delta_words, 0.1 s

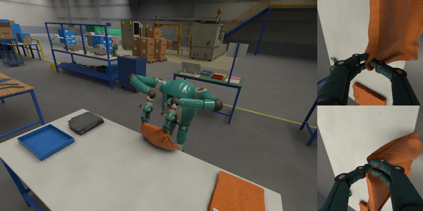R -89 681 1040, -23 89 -39, 45 45 77, 0, tips 0 -6 142, 12 7 144, -12 7 145. L 91 683 929, -24 89 -39, 46 46 76, 1, tips 0 8 142, 12 -11 145, -12 -9 145. Base. Camera 909, 2 45 89, 100 -5 0

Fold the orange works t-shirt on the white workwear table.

R left 13 down 21 near 20 tipnear 1t500521486i500482491m500481490 L left 12 down 19 near 21 tipnear 1 close 1t500478487i500520490m500519490 B500500500
